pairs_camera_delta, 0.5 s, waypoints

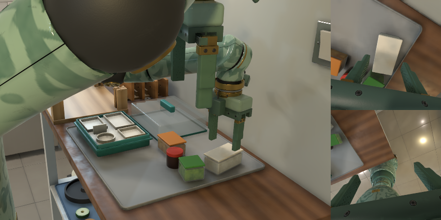R 35 -37 572, -1 93 38, 26 37 -89, 110. L 142 72 957, -2 93 37, 65 29 -70, 64. Base. Camera 503, 1 -93 -38

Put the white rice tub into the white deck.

R: position x=+0 y=+0 z=+0 | L: position x=+0 y=+41 z=+17 rotation rx=+0.0 ry=-0.5 rz=-0.2 | base forward=+0 left=+0 turn_left=+0.0
